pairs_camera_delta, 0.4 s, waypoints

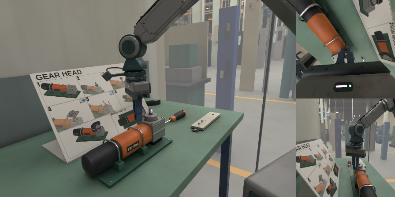R -33 60 600, 6 97 25, -37 -21 90, 7. Base. Camera 313, -6 -97 -25

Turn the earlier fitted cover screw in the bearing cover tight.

position x=+1 y=-1 z=+3 rotation rx=+2.0 ry=+29.6 rz=+7.4 grip=+15 | base forward=+0 left=+0 turn_left=+0.0
